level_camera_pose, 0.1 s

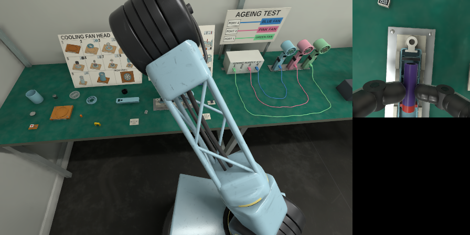R -44 727 625, -22 98 -1, -9 -1 100, 10, tips 0 -19 158, 30 100 174, 0 14 161, -30 106 171. Camera 796, 0 83 55, 100 0 0
R489682406478598499491499600010t500500500i500500500m500500500r500500500

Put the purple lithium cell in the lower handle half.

R489682406479598499490499600000t500504498m500494497r500505496
